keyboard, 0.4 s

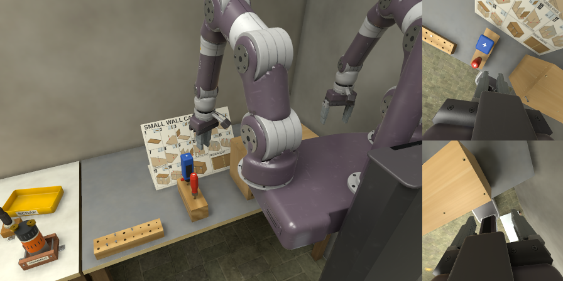R 480 537 905, 0 100 -1, 100 0 7, 80. L -38 559 782, -8 100 6, 74 1 67, 20. Base. Camera 1659, -1 57 82, 100 2 0

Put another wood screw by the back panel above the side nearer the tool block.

L> a95 f29 s55 k1 e5 l1
